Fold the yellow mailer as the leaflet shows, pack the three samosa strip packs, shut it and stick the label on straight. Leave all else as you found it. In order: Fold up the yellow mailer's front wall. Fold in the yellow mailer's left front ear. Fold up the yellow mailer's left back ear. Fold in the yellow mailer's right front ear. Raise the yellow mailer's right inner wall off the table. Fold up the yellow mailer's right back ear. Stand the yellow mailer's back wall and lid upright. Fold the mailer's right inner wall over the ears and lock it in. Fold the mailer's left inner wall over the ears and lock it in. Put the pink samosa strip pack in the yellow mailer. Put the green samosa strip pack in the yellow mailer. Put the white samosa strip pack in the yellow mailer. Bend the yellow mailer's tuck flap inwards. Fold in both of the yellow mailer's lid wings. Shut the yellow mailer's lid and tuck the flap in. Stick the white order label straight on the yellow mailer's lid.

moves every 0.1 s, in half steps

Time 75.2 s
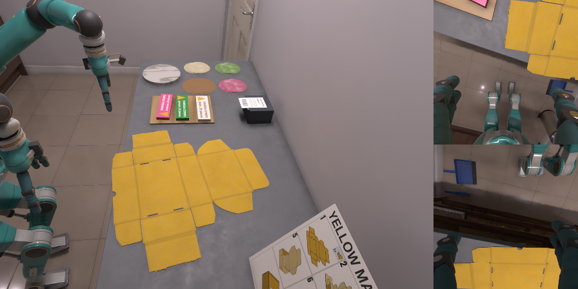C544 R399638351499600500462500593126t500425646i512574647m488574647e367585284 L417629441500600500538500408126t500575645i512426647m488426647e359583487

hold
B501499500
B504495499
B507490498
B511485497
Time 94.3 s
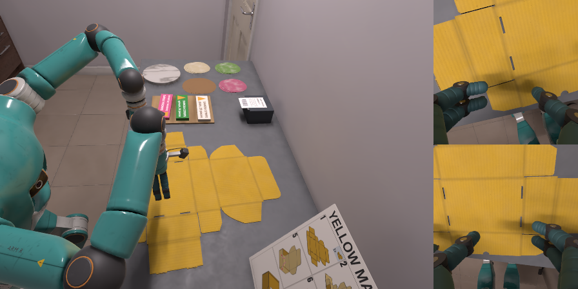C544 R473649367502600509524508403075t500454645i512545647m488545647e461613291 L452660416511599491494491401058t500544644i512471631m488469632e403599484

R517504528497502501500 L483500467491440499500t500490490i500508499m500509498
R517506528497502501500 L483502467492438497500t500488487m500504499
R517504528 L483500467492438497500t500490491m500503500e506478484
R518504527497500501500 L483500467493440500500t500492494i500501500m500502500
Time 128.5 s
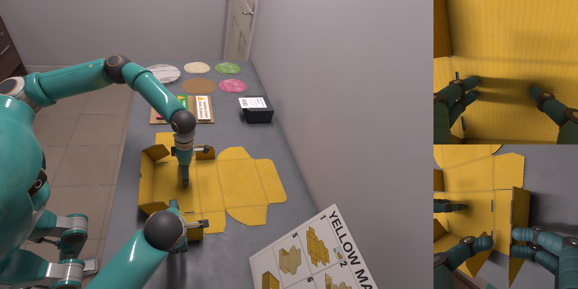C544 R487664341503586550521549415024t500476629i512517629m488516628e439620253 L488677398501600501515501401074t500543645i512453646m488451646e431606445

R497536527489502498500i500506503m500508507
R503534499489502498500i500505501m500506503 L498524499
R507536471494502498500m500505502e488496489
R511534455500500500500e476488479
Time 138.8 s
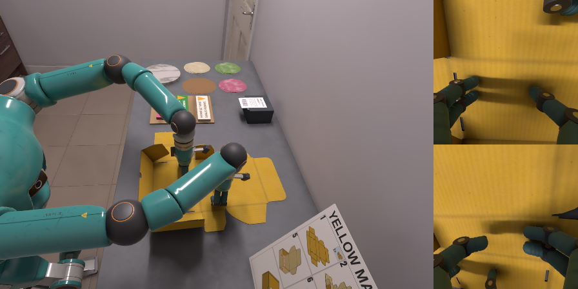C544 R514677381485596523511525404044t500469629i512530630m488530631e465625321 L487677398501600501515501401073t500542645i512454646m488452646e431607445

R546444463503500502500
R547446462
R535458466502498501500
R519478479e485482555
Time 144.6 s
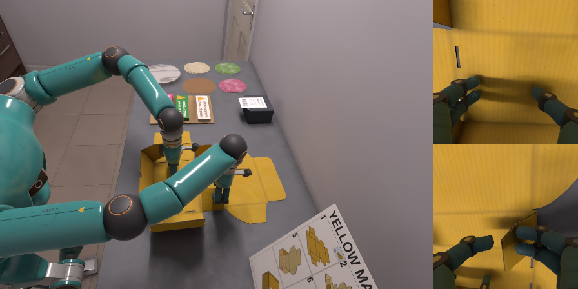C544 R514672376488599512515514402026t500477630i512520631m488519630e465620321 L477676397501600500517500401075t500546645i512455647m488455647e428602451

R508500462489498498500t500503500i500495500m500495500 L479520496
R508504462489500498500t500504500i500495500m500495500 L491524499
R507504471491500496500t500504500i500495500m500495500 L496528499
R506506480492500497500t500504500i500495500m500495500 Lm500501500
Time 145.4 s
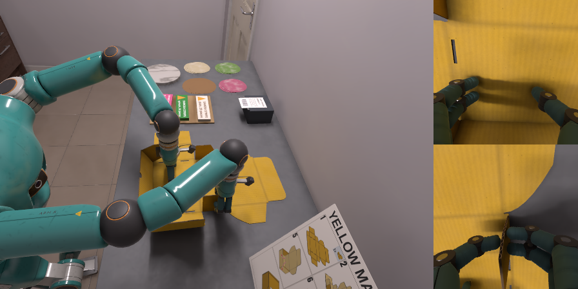C544 R516674367491600502516503401005t500486630i512509631m488508631e465619318 L476677397501600501517500401076t500546645i512454646m488453646e427603452

R504506493496500499500t500505500i500495500m500496500 Li500502501
R504506493496500499500t500505500i500496500m500497500
R502504494t500502498i500499499m500498499 Lm500503502
R497502493497500501500t500506495i500495496m500494496
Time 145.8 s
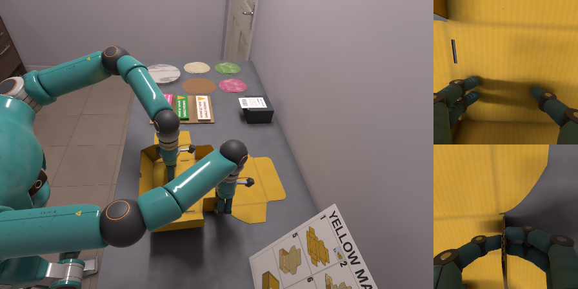C544 R516674365492600500516501401000t500489630i512506631m488506631e465619317 L476677397501600501517500401076t500547646i512454646m488454646e427603452

R489496495t500511491i500491493m500490493
R479486496t500513491i500490494m500489493 Li500502501
R470480494500500500500i500490495m500488493
R464482496501500496500e496478452 Li500502501
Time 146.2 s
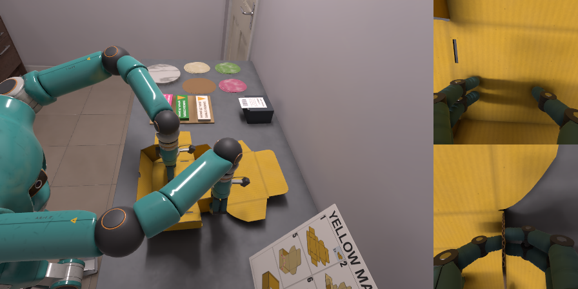C544 R512672363493600498516499401000t500490629i512505629m488505631e465617312 L476677396501600501516501401076t500547646i512454646m488454646e427602451

R462486499502498489500 Lm500503501
R461490501503498481500 Lm500504501
R462494503506498473500
R466500504507498468500 Li500502501
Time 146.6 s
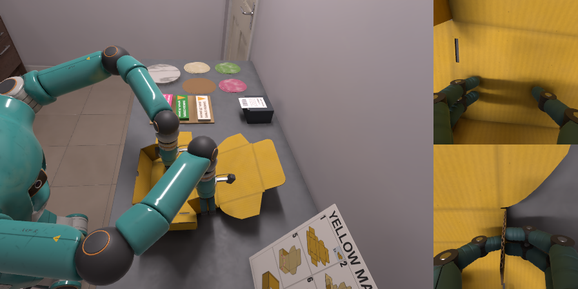C544 R506669362512599501515499401000t500490629i512506630m488504631e463613299 L475677396500600501516501401076t500547646i512454647m488453647e427602451

R469508503508496467500 Lm500505501
R469514503507496464500
R469520503507496464500 Lm500506501
R469524503506496466500
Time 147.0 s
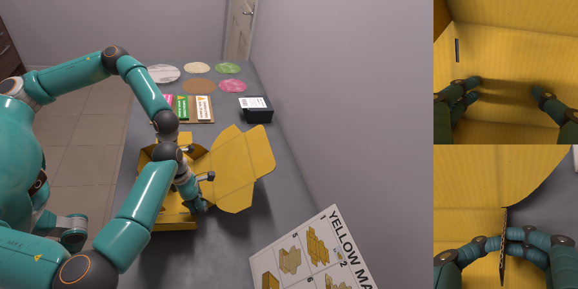C544 R502668361540591506515499401000t500490628i512507630m488505630e460611287 L475677397501600501516501401076t500547646i512454647m488453647e427602451

R470528502506496466500
R473530501506496466500 Lm500507501
R477530502506498470500
R483528503503498478500
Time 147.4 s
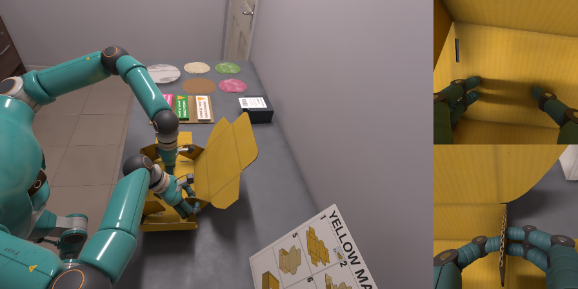C544 R497670361562578510515500401000t500491628i512507631m488506630e458613282 L475677397501600501516501401076t500547646i512455647m488453647e427602451

R491526503501498488500
R495524504 Lm500508501
hold
R499524504501496503500
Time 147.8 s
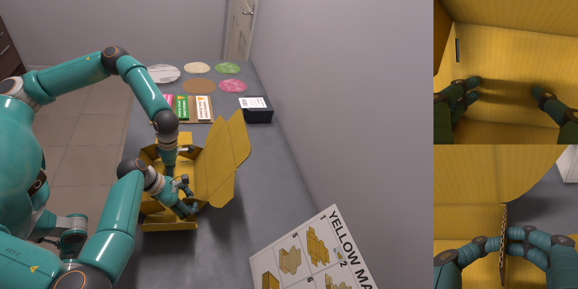C544 R497670361566575510515500401000t500491628i512507630m488506630e458614282 L475677397501600501516501401076t500547646i512455647m488453647e427602451

Re501502503 Lt500499500
hold
R499524504498498503500 Lm500509500
hold
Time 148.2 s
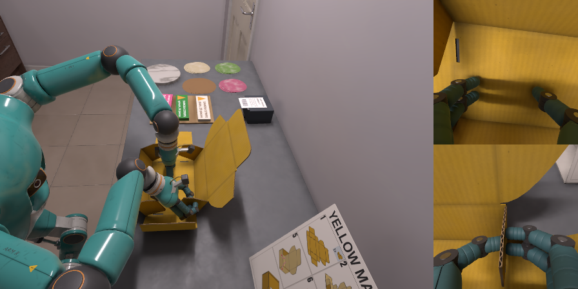C544 R497670361566574510515500401000t500491627i512507630m488506630e458613282 L475677397501600501517501401076t500547645i512455647m488453647e428602451

hold
R498522503499500509500
R494520501497504515500 Lt500498500m500509500
R493518500497508522500 Li500501500
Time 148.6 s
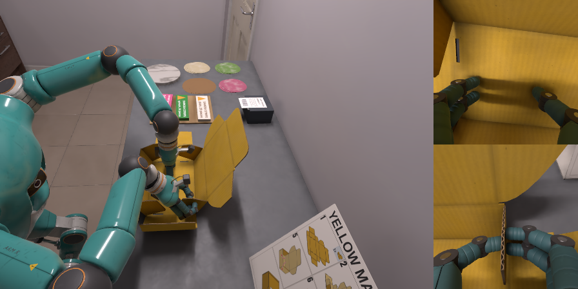C544 R496670361561578508512500401000t500491627i512506630m488506631e458613282 L475677397501600501517501401076t500547645i512455647m488454646e427602451

R489516498496510524500
R487516498497506508500
R484518499499504490500 Li500500501
R482520498500502478500 Lt500497501
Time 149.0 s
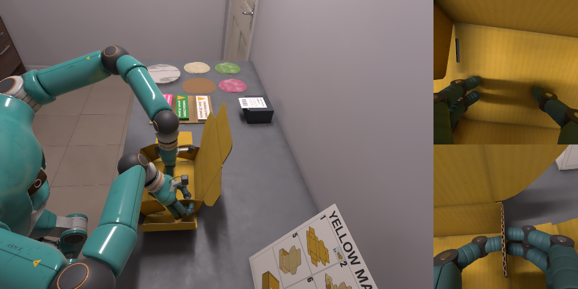C544 R494671360560580504507500400000t500491628i512506629m488506631e459613284 L475677397501600501517501401076t500548645i512455646m488455646e427602451

R482520498502500472500 Lm500508501
R485520497501500477500
R491516499501500484500
R496514499 Lt500497500
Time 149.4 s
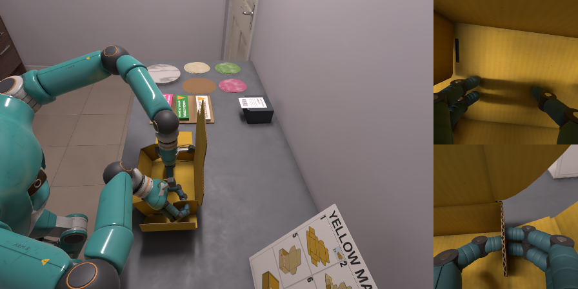C544 R491672360575566505507500400000t500491628i512506630m488505631e460616285 L475677397501600501517501401075t500547646i512455646m488454646e427602451

hold
hold
Ri500490495m500487490 L498514503499502502500t500493494i500509491m500511491
L492498504499506502500t500489489i500512486m500513486
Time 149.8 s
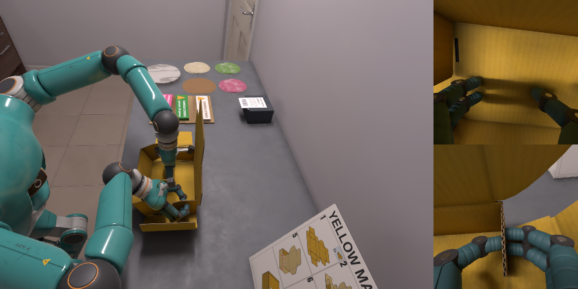C544 R491672360574567505507500400000t500491628i512506629m488505631e460616285 L475677397500600501516501401071t500546644i512457645m488459645e427602451

L488474504498512499500t500487485i500512485m500510485
L484444502499514494500t500490489i500510491m500508491
L484422502500508486500t500493494i500509497m500508497
L489412509501504477500i500503499m500504499
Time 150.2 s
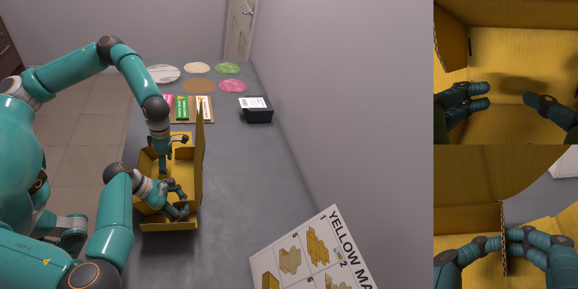C544 R491672360574567505507500400000t500491628i512506629m488505631e460616285 L472666397506600501508500400041t500530630i512472631m488472631e423596456

L494426527502500465500t500497500i500504500m500504500e449444541
Re501498503 L499450548503500456500t500499502i500501500m500501500
L503476567506500448500t500496500i500502500m500502500
Ri500491496 L509500576505500446500m500501500
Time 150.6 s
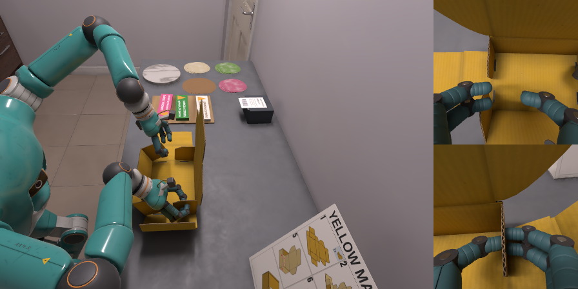C544 R491672360574567505507500400000t500491628i512506630m488505631e460615286 L472654410543590504508501400035t500527630i512475631m488476631e411586468

L514524558502500451500
L520542535502500458500
L525554517504500462500
L527558506503500466500
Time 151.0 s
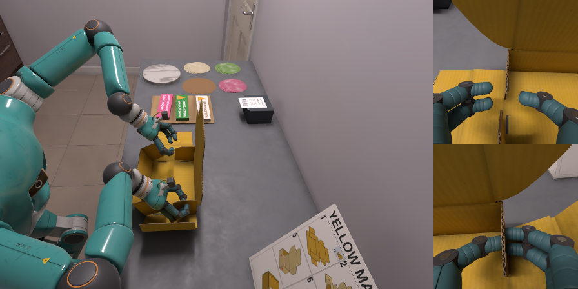C544 R491672360574567505507500400000t500491628i512506630m488505631e460615286 L477663417569572506508500400032t500525629i512476631m488476631e407592477

L522548500501500474500
L516532498501500481500
L510516499
L504506501
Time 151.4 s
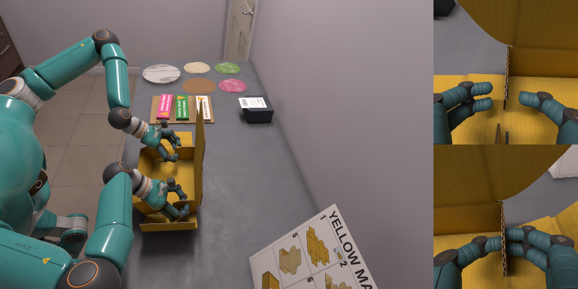C544 R491672360574567505507500400000t500491628i512506630m488505631e460615286 L480669417576564506508500400032t500525629i512476631m488476631e411600477

Ri500491497m500486489
hold
L500502500t500497500i500504500m500504500
L503510499t500496500i500505500m500505500e504498493
L507520500i500505500m500505500
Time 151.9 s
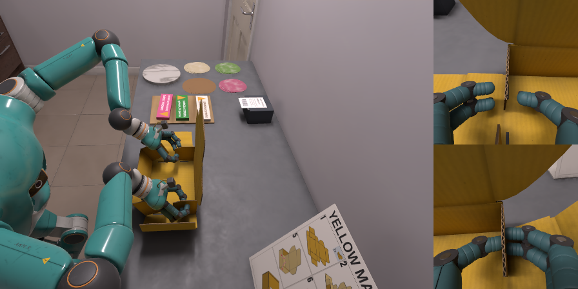C544 R491672360574567505507500400000t500491628i512506630m488505631e460616286 L481670417576564506508500400026t500522630i512479631m488479631e411600476

R498512499 L513524499t500497500i500505500m500505500
L514524500t500497500i500505500m500505500
R498514499 L513528502t500497500i500505500m500505500
L516516501t500497500i500505500m500505500
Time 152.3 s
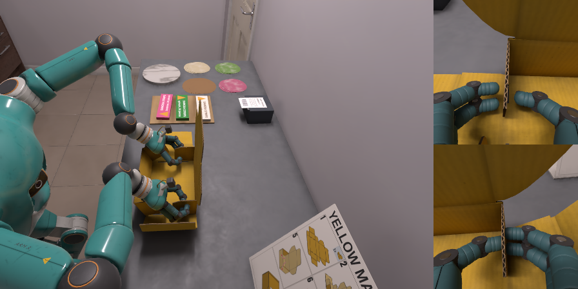C544 R491672360575566505507500400000t500491628i512506630m488505631e460616286 L483674417576565506508500400018t500520630i512484631m488484631e414603475

L513514502t500496500i500505500m500505500
R501514498 L513516502t500496500i500505500m500505500
L509514501t500496500i500505500m500505500
L504514501t500496500i500505500m500501500
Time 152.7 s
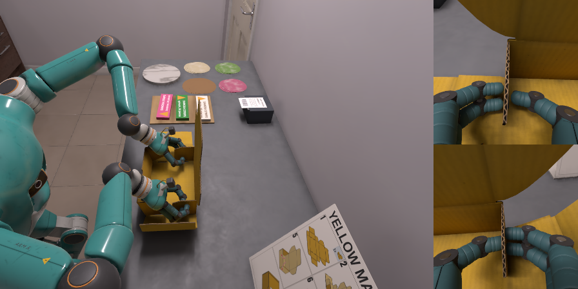C544 R491672360575566505507500400000t500491628i512506630m488505631e460616286 L486676417575566506508500400009t500515630i512490631m488490631e415604474

Lt500496500i500505500m500499500
L502512501t500495500i500505500
L502512501t500495500
L501516503t500500499i500501499m500501499
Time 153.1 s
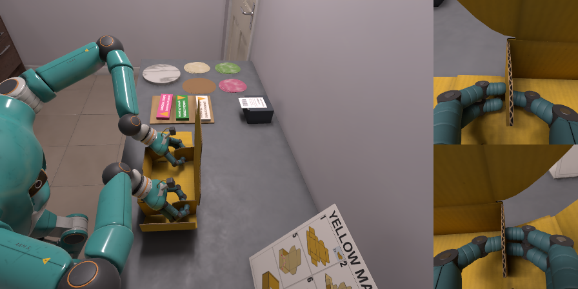C544 R491672360575566505507500400000t500491628i512506630m488505631e460616286 L486676417575566506508500400002t500510630i512493631m488489631e415604474

L501520503t500496496i500505496m500506497
L501524503t500491493i500509494m500510495
L499524502t500487491i500512493m500511494
hold
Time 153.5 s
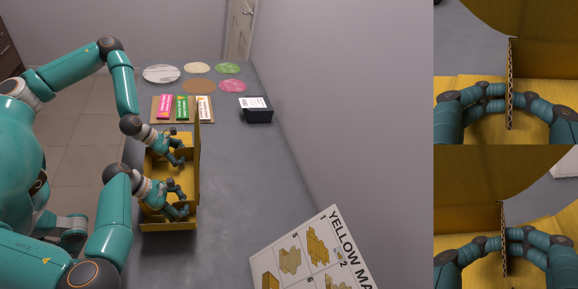C544 R491673360575566505507500400000t500491627i512506630m488505631e460616286 L486677417574567506509500400000t500509628i512494630m488494628e415604474

Lt500488492
Rt500512493i500492497m500485488
Rt500509495i500494498m500489492
Rt500503498i500498499m500496497 L498524499
Rt500499500i500501500m500501500 L498526499
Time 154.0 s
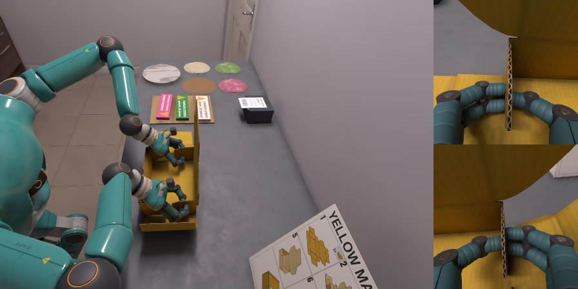C544 R491673360574567505507500400000t500490627i512506630m488506631e460616286 L486677417574567506509500400000t500509628i512494630m488494629e415604474

R501510498t500498500i500502500m500502500
R498504499499500504500t500496500i500503500m500503500
R491490499501500510500t500496501i500504500m500504500
R484476499502498516500t500487501i500514500m500515499 L499526502
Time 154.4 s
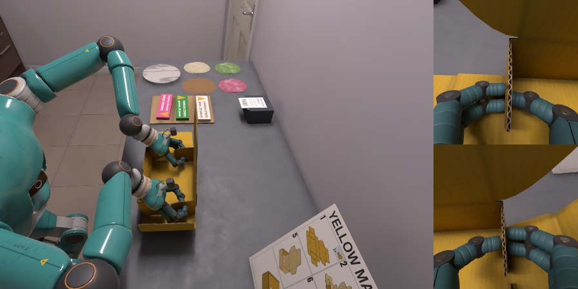C544 R489672360571570505507500400007t500486628i512510630m488510631e460615285 L486677417574567506508500400000t500509628i512494630m488494629e415604474

R472462498501498524500t500481502i500516500m500519499
R464450496501498532500t500485501i500517500
R466440489504496534500i500512500m500511500
R471432478508494534500
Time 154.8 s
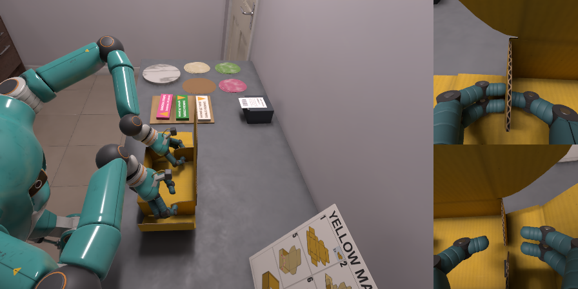C544 R481660358553584509510505401041t500469629i512528630m488528631e456608280 L486677417574567506508500400000t500509628i512494629m488494629e415604474

R482432462514490533500
R494442441519488529500e433482405
R506470415522488522500e413496389
R514500399523490516500
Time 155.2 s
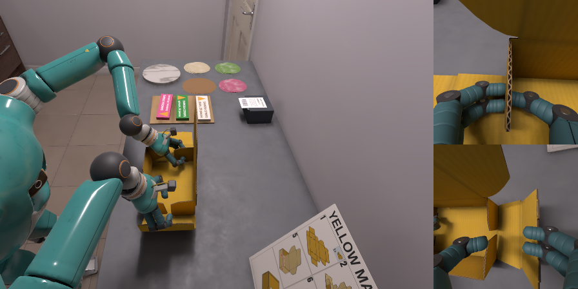C544 R480650343535590526516521404044t500469629i512530630m488529631e442604260 L486677417574567506508500400000t500509628i512494630m488494629e415604474

R517514391526490512500
R516516393526490512500
R513522408524490511500
R512534431525488509500
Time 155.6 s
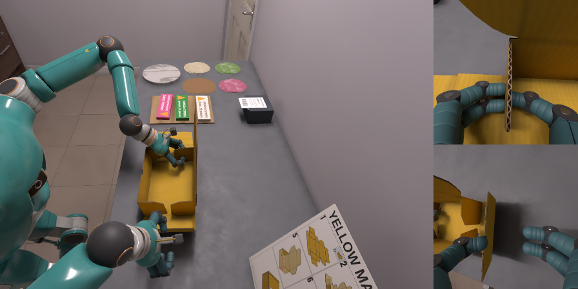C544 R482654322525585546520542411044t500469629i512530630m488529631e419606242 L486677417574567506508500400000t500509628i512494630m488494629e415604474

R511554469528488509500
R507570500529490507500
R506562521526492505500
R503542531519494503500
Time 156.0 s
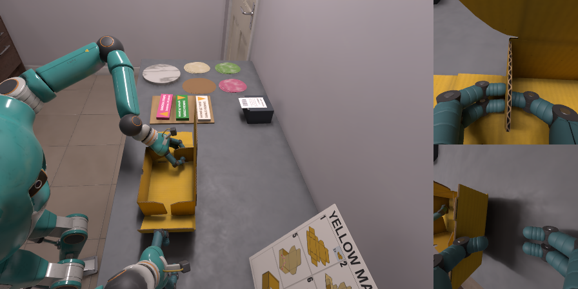C544 R484666323518575563523560423044t500469629i512530630m488529631e416607240 L486677417574567506508500400000t500509628i512494629m488494629e415604474

R499512548512496503500
R498488561506498502500
R498476568503498499500
R499472569503498499500
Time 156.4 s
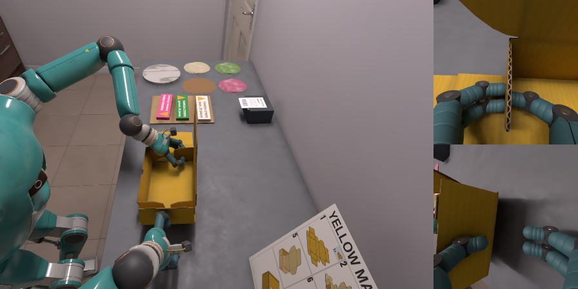C544 R483664334516572567524563426044t500469629i512530630m488529631e422609243 L486677417574567506508500400000t500509628i512494629m488494629e415604474

R501476568504498501500
R499480569504498501500e540496527
R499484569504500501500e541494529
R498488568504500501500t500500501e541502529
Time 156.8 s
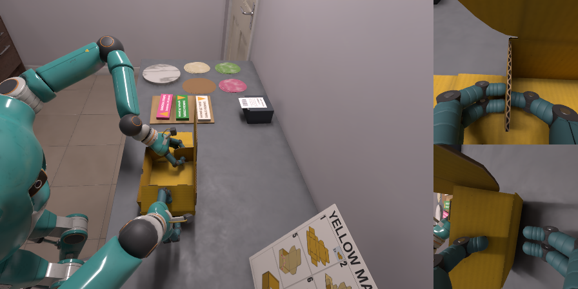C544 R482659351515570570524566429044t500469629i512530630m488529631e431609248 L486677417574567506508500400000t500509628i512494630m488494629e415604474

R494502566
R493512560
R491524542498500499500
R487534523492502497500
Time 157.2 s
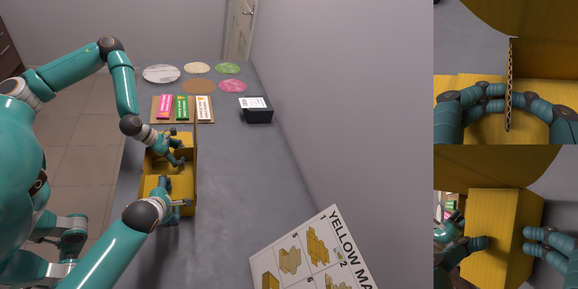C544 R480662362515570570524566429044t500469630i512530630m488529631e439610255 L486677417574567506508500400000t500509628i512494629m488494629e415604474

R493534514478508493500t500499500
R501530513465512491500
R511526512456516487500e547482560
R515524510452518485500e552478578
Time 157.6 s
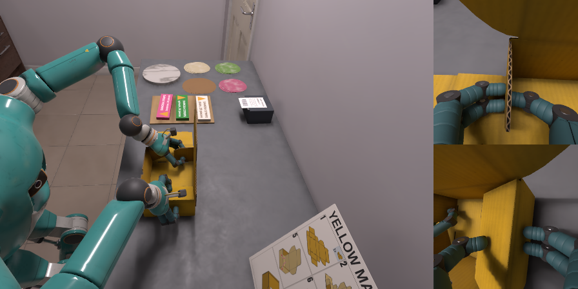C544 R480668364524583551522546414045t500468630i512530630m488530631e446608263 L486677417574567506508500400000t500509628i512494629m488494629e415604474

R519526508451520484500e552478588
R520528506452522485500t500501500e549482595
R518528505454522486500e544488599
R518530502457520488500i500498500m500498500e537494597
